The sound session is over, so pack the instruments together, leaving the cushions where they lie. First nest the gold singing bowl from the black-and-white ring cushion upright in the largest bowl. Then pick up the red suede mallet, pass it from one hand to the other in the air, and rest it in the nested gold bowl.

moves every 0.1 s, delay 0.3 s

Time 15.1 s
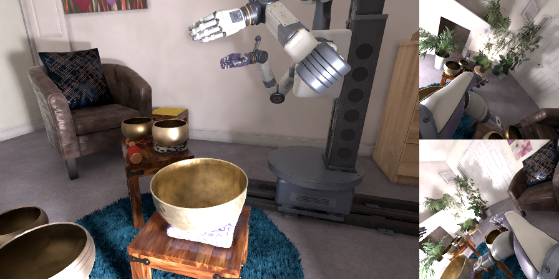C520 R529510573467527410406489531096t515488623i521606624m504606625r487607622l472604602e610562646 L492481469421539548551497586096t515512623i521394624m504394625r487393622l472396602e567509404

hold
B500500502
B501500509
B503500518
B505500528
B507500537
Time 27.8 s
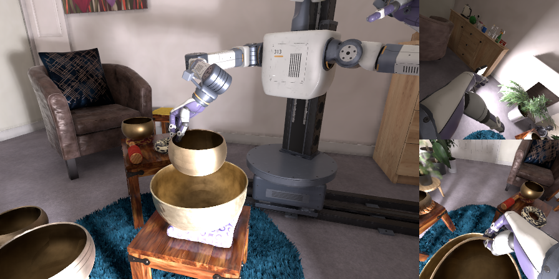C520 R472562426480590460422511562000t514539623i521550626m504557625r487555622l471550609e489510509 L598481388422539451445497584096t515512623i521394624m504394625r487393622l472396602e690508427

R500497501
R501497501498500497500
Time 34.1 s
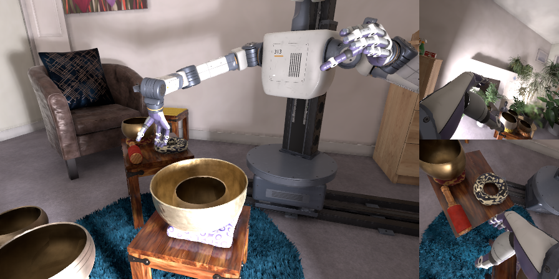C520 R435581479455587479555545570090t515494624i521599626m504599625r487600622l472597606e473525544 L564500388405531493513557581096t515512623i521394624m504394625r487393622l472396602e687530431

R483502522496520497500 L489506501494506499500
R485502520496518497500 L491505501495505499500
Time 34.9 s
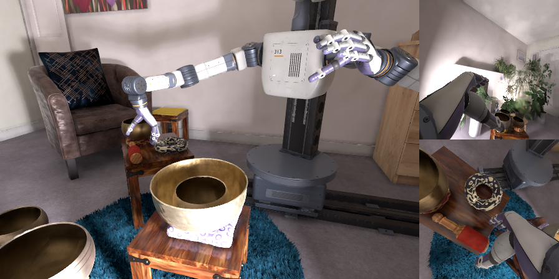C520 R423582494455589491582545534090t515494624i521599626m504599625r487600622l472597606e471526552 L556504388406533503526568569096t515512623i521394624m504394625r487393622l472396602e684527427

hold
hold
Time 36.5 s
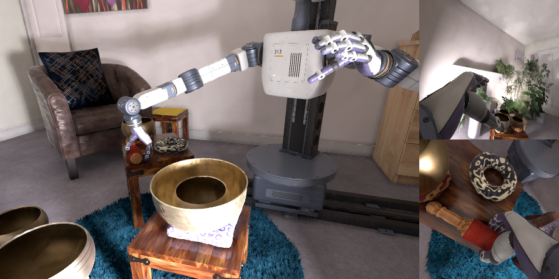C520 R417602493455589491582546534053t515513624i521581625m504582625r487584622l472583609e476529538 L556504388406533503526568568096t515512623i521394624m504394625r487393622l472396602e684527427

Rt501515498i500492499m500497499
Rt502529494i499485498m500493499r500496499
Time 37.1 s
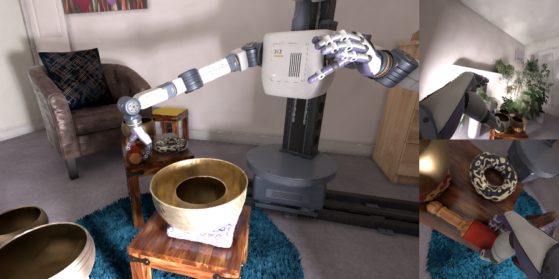C520 R417602493455589491582546534048t516516624i521579625m504579625r487579622l472577609e476529538 L556504388406533503526568568096t515512623i521394624m504394625r487393622l472396602e683527427

Rt502538488r500494499
hold
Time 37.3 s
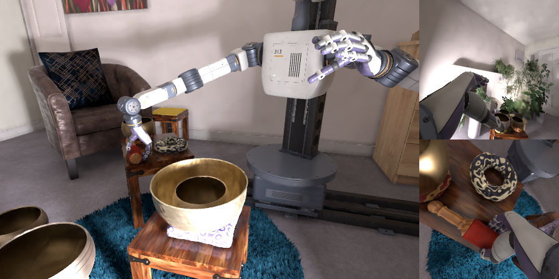C520 R416602493455589491582546534047t516516624i521579625m504579625r488579622l472577609e476529538 L556504388406533503526568568096t515512623i521394624m504394625r487393622l472396602e684527427

hold
R501491497 L496502501498502499500t500496501i500505501m500505500r500505500l500503502
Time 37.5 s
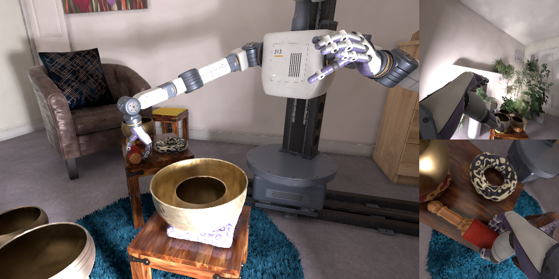C520 R417602493455589491582546534047t516516624i521578625m504578625r488578622l472575609e476529538 L556504388406533503526568568096t515512623i521394624m504394625r487393622l472396602e684527427

R503479493 L492504501496504499500
R504465488500499500500 L488506501493506498500t500496501i500505501m500505500r500505500l500503502
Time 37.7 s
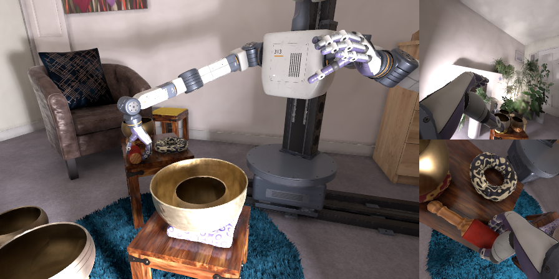C520 R417602493455589491582546534047t516516624i521578625m504578625r487578622l472575609e476529538 L556504388406533503526568568096t515512623i521394624m504394625r487393622l472396602e684527427

R507458484500498500500 L485508502491507498500t500495501m500501500r500503500l500502501
R514460479500493502500 L482509503489509498500t500489502i500505501m500501500l500502501
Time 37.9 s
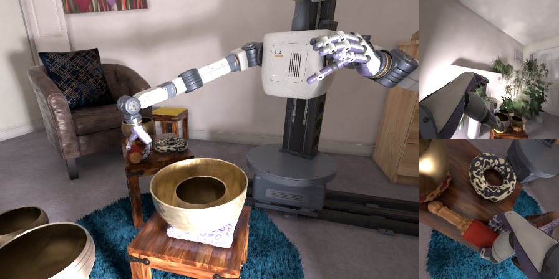C520 R417599492455589491583545534047t516516624i521578625m504578625r487578622l472575609e475528539 L554505389406534505529570566096t515509624i521399625m504398625r488397622l472398604e683526426

R521469475500488504500 L479511504488511498500t500497501i500501500m500501500
R526480474500484505500e499503505 L479511504487511497500t500494501i500503500m500503500
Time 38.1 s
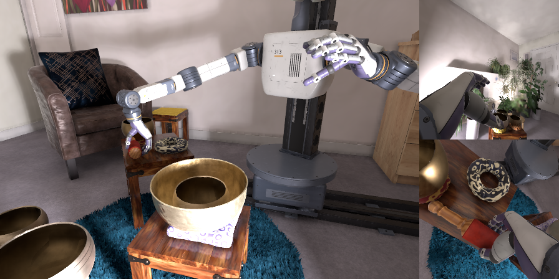C520 R418590489455589490582546535047t516516624i521578625m504578625r487578622l472575609e474525539 L551507389407536507533573560092t515507624i521401626m504399625r488399622l472399604e681524423

R526488475500482505500 L479511504487510497500t500505499i500498499m500501500
R526492477500481505500 L479511504487510497500
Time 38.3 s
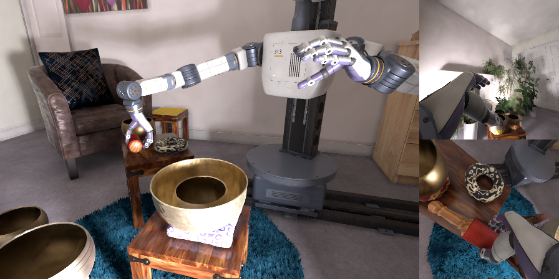C520 R422584484453587487578548541047t516516624i521578625m504578625r487578622l472575609e473524541 L547509390408538511538577551085t515501626i521403626m504400625r488400622l472400605e678522421

R525492477500481506500 L479511505487511497500
R526492477500481506500 L479511505487511497500i500499500
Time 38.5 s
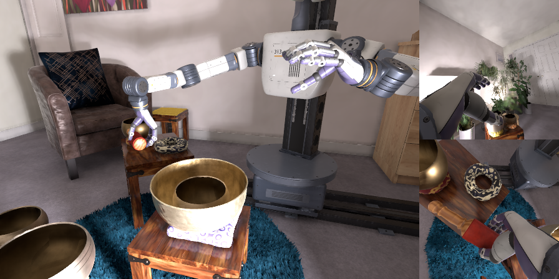C520 R428581478452586481570550550047t516516624i521578625m504578625r487578622l472575609e473525542 L543511391410541514543581540083t515501626i521404626m504401625r488400622l472400605e674520418

R526492476500481506500 L479511506487511497500
R526492476500481506500 L479511506487510496500
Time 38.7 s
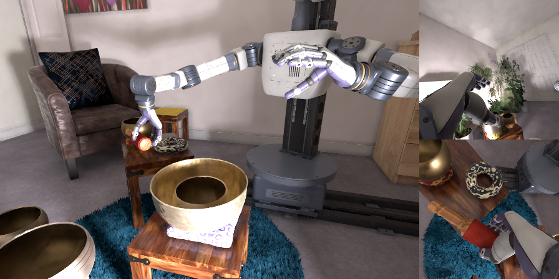C520 R433579473452584474561553559047t516516624i521578625m504578625r487578622l472575609e473525542 L539514392412544517547583529089t515505625i521401625m504401625r488400622l472400605e669519415

R525492477500482506500t500539488l501498500 L480511506487510496500
R525492478500482506500 L480511507487510496500
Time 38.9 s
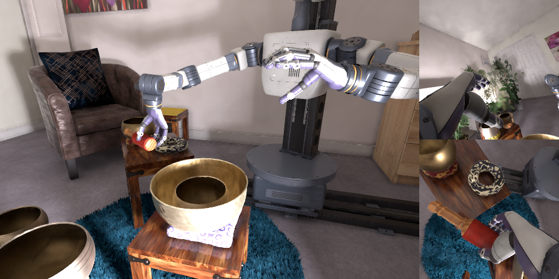C520 R438578468452582468550556567047t516516624i521578625m504578625r487578622l472575609e473526541 L534516393414548520551584518090t515506625i521401625m504401625r488400622l472400605e664518412

R525492477501482506500 L479511507487510496500
R525493477501481506500 L479510508487510496500
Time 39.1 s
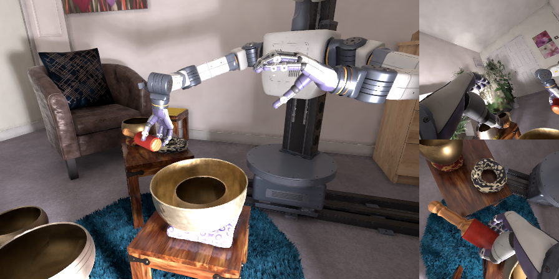C520 R443576463453580461538557572047t516516624i521578625m504578625r487578622l473575609e474525540 L530519395417552521554584506090t515506625i521401625m504401625r488400622l472400605e659518410

R524493478501481506500 L479510507487510496500
R524492478500481507500 L479510508487510496500
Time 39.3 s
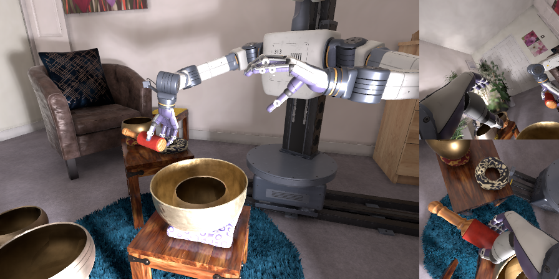C520 R449574458455578456526559577047t516516625i521578625m504578625r487578622l473575609e474525538 L526521396420556522557582494090t515506625i521401625m504401625r488400622l472400605e654517408

R525491477500481507500 L479510508487510496500
R525492478500481507500 L480511509487510496500
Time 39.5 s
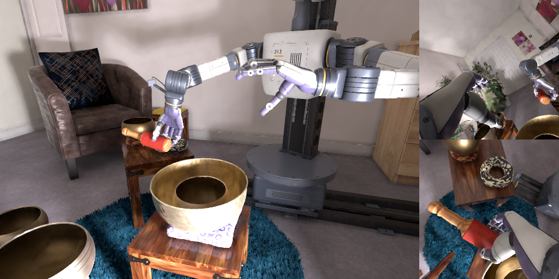C520 R454573454458576451513559580047t516516625i521578625m504578625r487578622l473575609e475524536 L522523398424561522558580483090t515506625i521401625m504401625r488400622l472400605e648516407

R525492478501481506500 L480510509487510496500
R523492478501482506500 L479510510487510496500
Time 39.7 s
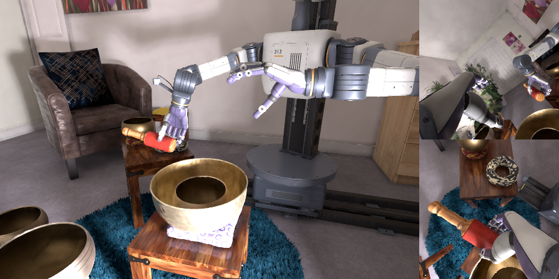C520 R459571449461574445499559581047t516516625i521578625m504578625r487578622l473575609e476523534 L518526399427565522559576471090t515506625i521401625m504401625r488400622l472400605e642515406

R524491478501482507500 L479510510487510495500
R523492479500482507500 L480511510488510495500
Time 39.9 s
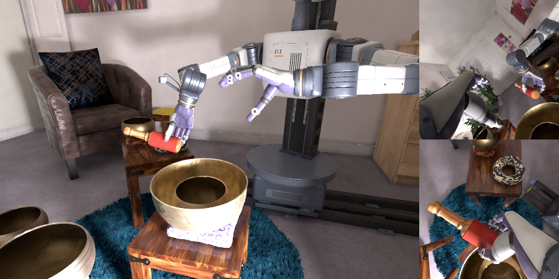C520 R464570444466573441486558580047t516516625i521578625m504578625r487578622l473575609e477523531 L514528401430569521558571460090t515506625i521401625m504401625r488400622l472400605e636514405

R524492479501481507500 L480510510488510495500
R522492479501482506500 L480510511487510495500
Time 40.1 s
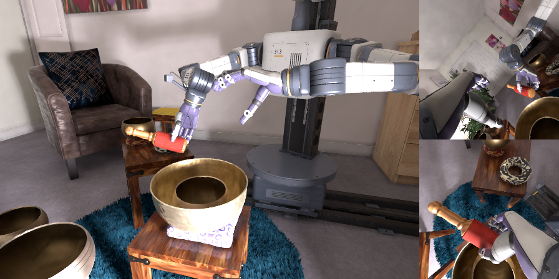C520 R469568440470572437473557578047t516516625i521578625m504578625r487578622l473575609e478521528 L510530403434573519557565450090t515506625i521401625m504401625r488400622l472400605e630512405

R524491478501481506500 L480510512487510495500
R523491479501481507500 L481511512488510495500
